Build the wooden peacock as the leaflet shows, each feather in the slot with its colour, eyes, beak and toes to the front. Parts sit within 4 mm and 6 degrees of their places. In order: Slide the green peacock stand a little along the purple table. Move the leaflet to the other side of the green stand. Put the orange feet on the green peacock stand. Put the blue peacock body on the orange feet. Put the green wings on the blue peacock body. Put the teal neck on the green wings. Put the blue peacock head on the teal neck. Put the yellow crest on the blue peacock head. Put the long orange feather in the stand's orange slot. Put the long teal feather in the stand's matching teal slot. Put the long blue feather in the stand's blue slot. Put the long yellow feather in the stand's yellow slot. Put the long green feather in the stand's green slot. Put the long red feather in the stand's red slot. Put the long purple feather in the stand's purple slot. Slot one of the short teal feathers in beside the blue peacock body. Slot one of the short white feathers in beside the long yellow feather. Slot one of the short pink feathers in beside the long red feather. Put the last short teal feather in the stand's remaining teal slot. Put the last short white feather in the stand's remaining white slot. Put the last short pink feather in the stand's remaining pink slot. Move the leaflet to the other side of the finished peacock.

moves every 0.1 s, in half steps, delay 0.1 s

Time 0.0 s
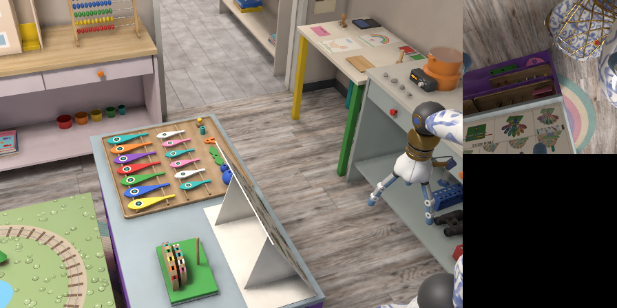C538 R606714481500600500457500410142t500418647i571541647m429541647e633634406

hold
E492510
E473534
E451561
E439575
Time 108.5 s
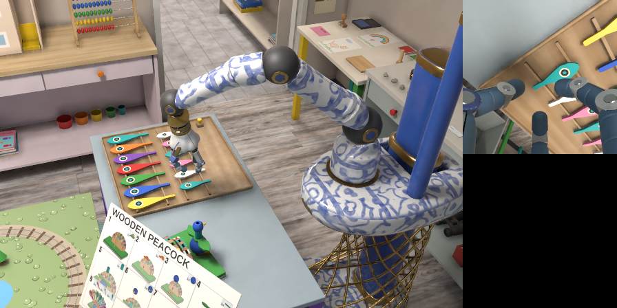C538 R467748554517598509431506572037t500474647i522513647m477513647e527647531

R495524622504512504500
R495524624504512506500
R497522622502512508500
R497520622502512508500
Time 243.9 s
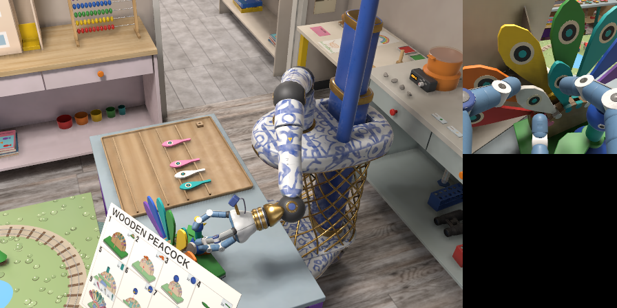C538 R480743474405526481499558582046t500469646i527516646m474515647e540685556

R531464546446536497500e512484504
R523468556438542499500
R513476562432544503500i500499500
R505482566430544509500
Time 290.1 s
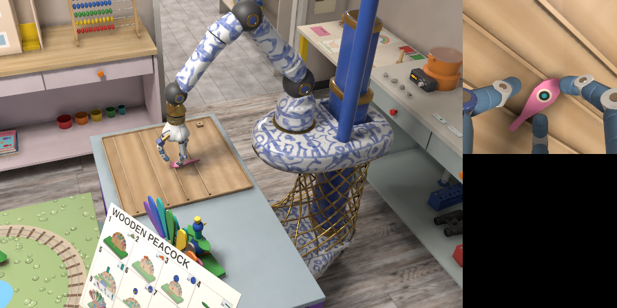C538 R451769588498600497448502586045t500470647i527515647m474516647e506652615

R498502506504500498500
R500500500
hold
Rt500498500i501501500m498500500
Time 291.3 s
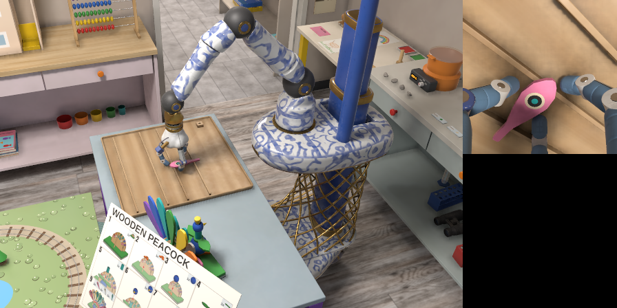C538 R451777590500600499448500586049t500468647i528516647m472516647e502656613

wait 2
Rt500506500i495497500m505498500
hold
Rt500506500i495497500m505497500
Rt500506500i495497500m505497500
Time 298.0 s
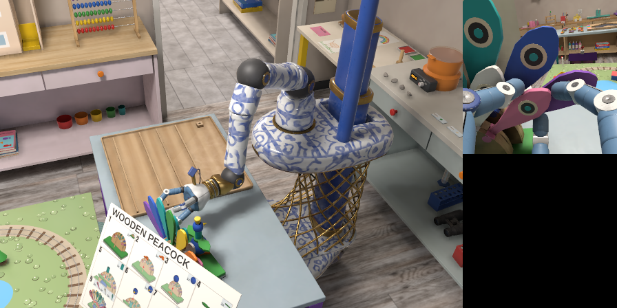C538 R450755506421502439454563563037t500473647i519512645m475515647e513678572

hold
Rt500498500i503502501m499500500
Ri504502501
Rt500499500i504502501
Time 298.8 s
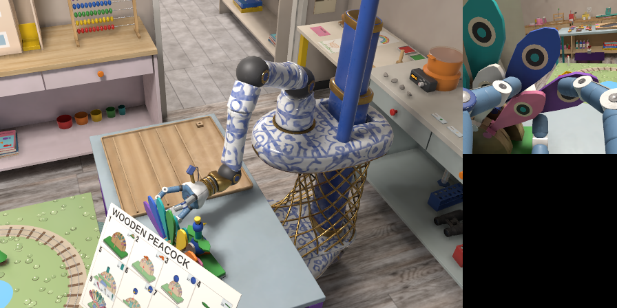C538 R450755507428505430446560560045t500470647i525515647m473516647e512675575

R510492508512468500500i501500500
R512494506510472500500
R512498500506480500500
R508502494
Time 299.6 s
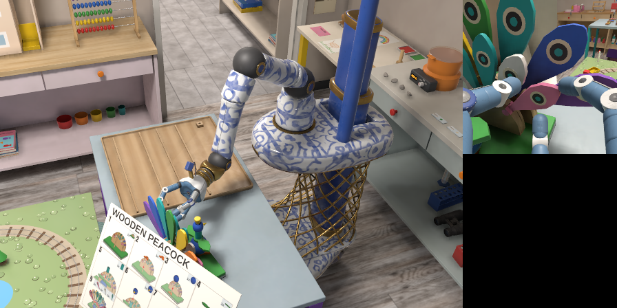C538 R455755505444510418435556551045t500470647i526515647m473516647e510672579

R502502496
R502500498
hold
hold
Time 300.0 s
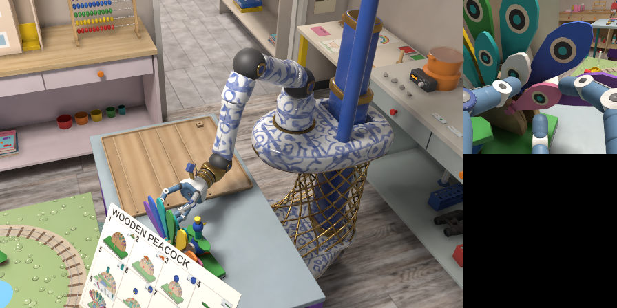C538 R455755505444510418435556551046t500470647i527515647m473516647e510673578

hold
R500498504t500494500i505503500m496502500
R504494510t500492500i507504500m494503500
R512480518i506503500e514478506
R524466526t500497500
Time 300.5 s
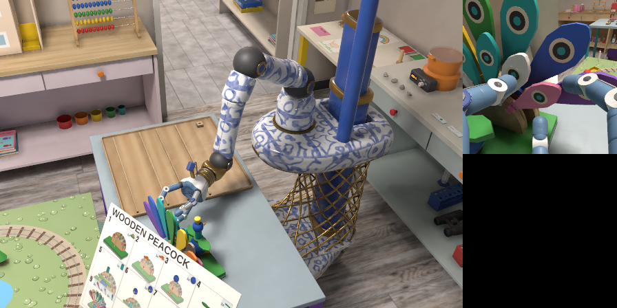C538 R456753507444510418435556551058t500463647i532518647m469518647e511670579

R536446530
R542428529
R544422523
R542426517
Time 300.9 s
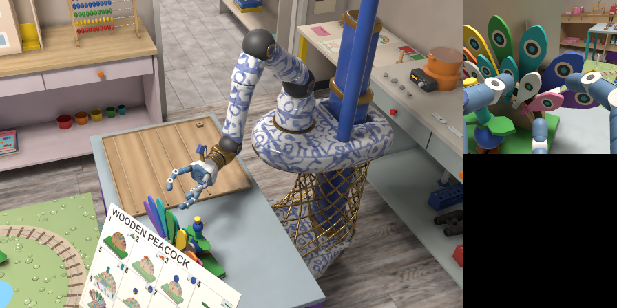C538 R465739513444510418435556551060t500462647i533519647m467519647e519657587

R530442508
R518460504
R508480500
hold
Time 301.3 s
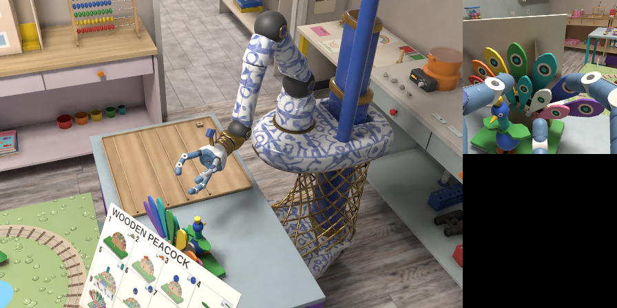C538 R470730514444510418435556551060t500462647i533519647m467519647e525649593

R500500500
hold
R498500502t500503500i497499500m503498500
R490496502506502498500t500505500i495498500m505497500
R478490506512504494500t500505500
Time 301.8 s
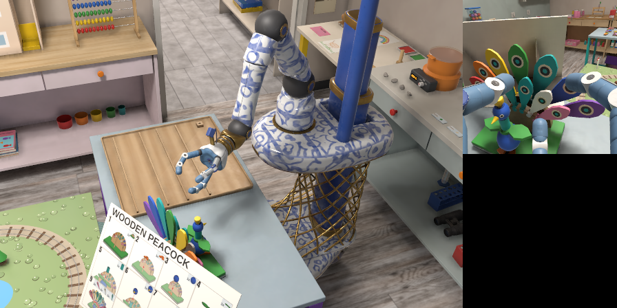C538 R469730514444511418435555552057t500463647i532518647m469518647e526649594

R464480512520508490500t500505500i496497500m504497500
R448472515530512486500t500502499i497498499m503498499
R436468519536514482500t500506499i493496498m508496498
R432466523540514480500t500501500i499499500m502499500
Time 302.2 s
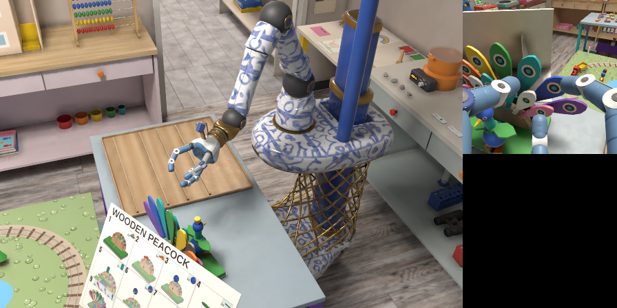C538 R460726517441530425443550565046t500469646i527516646m474515646e531643603

R430464529540514478500t500503499i496498499m504498499
R432464533540514476500t500499501i502501501m497502501
R430464539540512472500i501501501
R429462545538510470500
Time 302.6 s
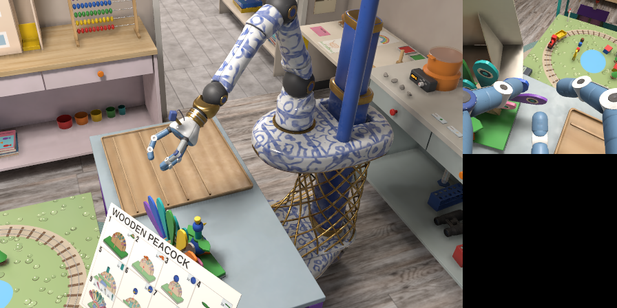C538 R447720523441556442455538581040t500471646i524514646m477513646e532641607

R433462557534506468500
R441462565530498466500
R449464571524492466500
R457468569518490468500
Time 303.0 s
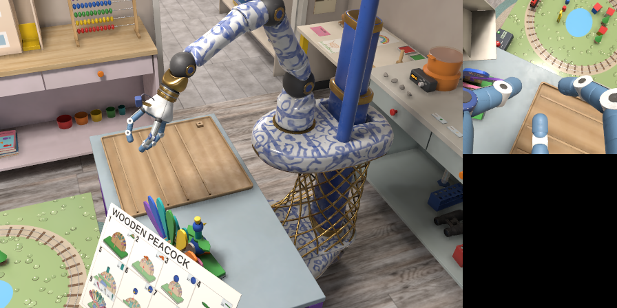C538 R431711537458583463465523591044t500470647i526515647m474515647e519645610

R471476554512490476500
R484486536508492486500
R494494518504496494500
hold
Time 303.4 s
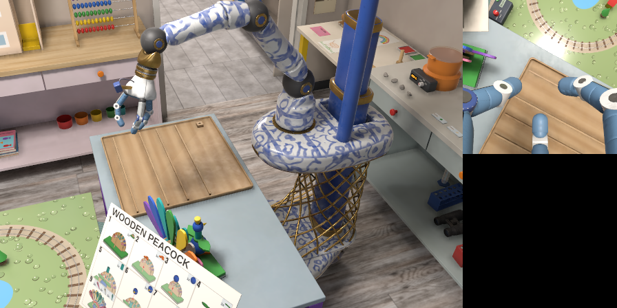C538 R426706547474591467462521590044t500470647i526515647m474515647e512649610

hold
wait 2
B500501500
B500505500
B500511500
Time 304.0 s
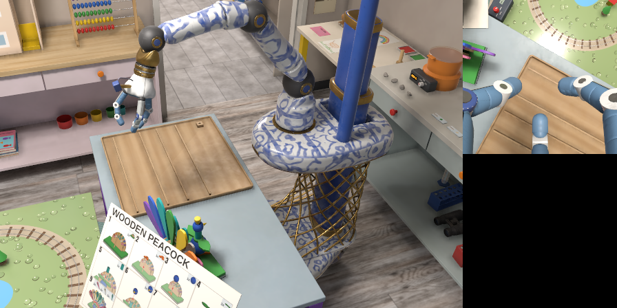C538 R426706547474591468462521590044t500470647i526515647m474515647e512649610

B500518500
B500523500
B500528500
B500533500
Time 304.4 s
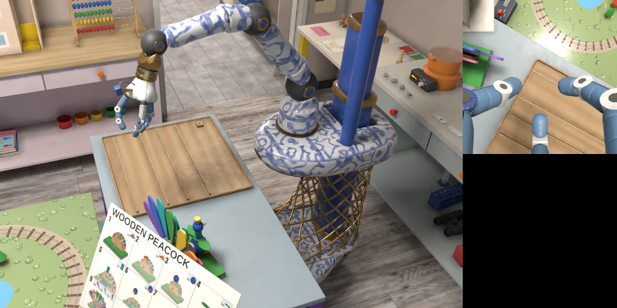C538 R429706539474591468462521590044t500470647i526515647m474515647e515649601

B500538500
B500542500
B500546500
B500548500
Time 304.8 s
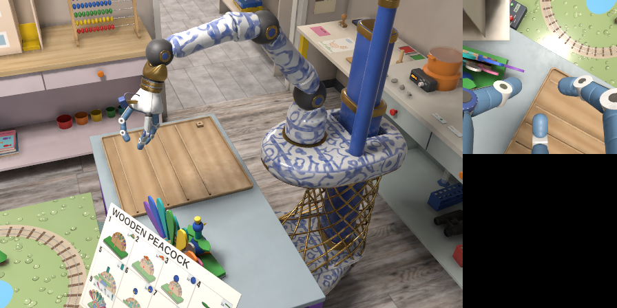C538 R435706523474591468462521590044t500470647i526515647m474515647e522649584

B500551500
B500553500
B500555500
B499555500
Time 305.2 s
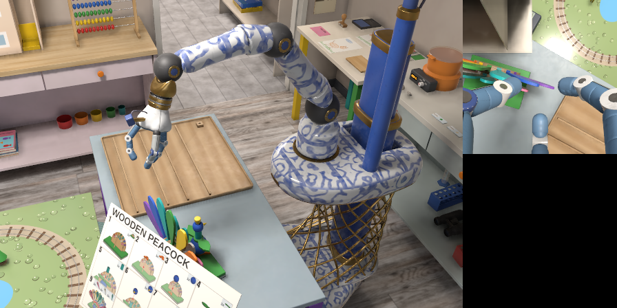C538 R443706502474591468462521590044t500470647i526515647m474515647e530649562

B499555500
B500555500
B500553500
B500551499
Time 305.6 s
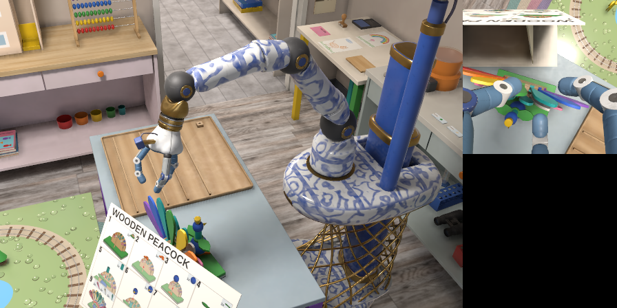C538 R452706479474591468462521590044t500470647i526515647m474515647e539649539

B500549500
B500546500
B500543500
B500539500
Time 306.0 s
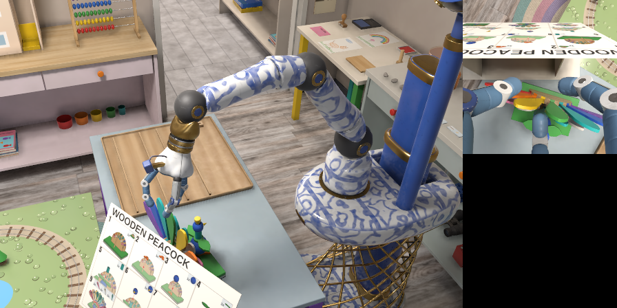C538 R459706459474591468462521590044t500470647i526515647m474515647e546649520

B500534500
B500528500
B500523500
B500518500
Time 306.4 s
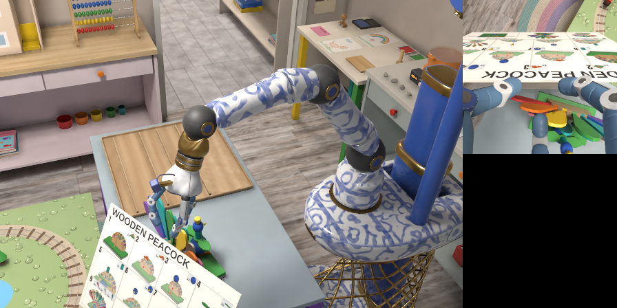C538 R464706446474591468462521590044t500470647i526515647m474515647e551649508

B500513500
B500507500
hold
hold
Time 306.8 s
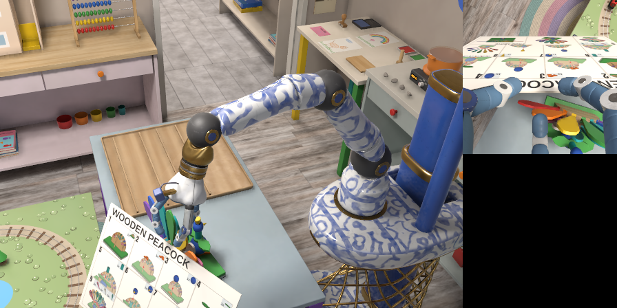C538 R466706441474591468462521590044t500470647i526515647m474515647e552649505

hold
hold
R498504502
R494510504
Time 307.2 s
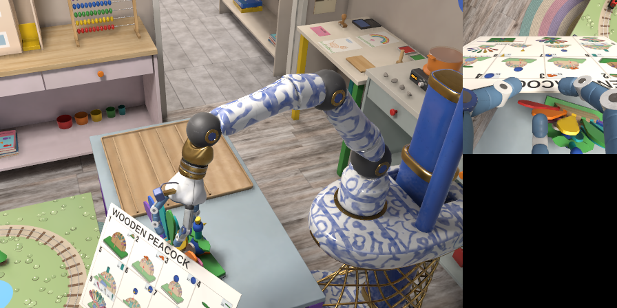C538 R466707442474591468462521590044t500470647i526515647m474515647e552649505

R492518504
R490524502
R488536496
R484548488
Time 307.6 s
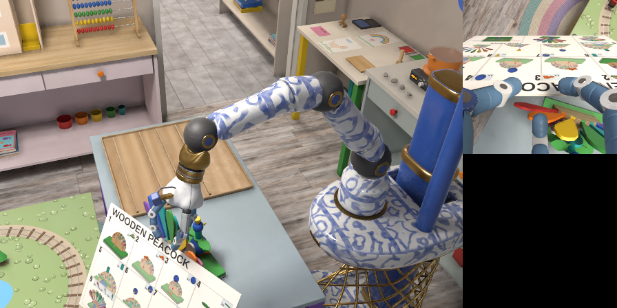C538 R464712442474591468463521590044t500470647i526515647m474515647e550651504

R484552484
R486546484
R490532488
R494518494
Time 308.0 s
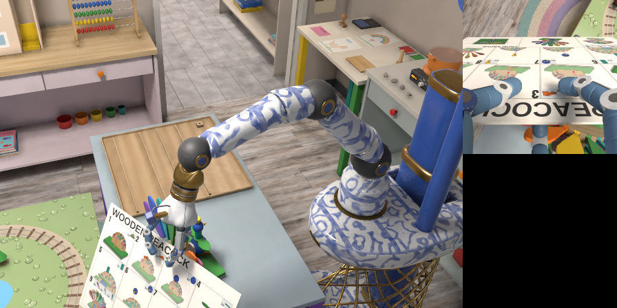C538 R461722439474591468463521590044t500470647i526515647m474515647e546655501

R498508498
hold
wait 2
Rt500506500i496497500m504497500
hold
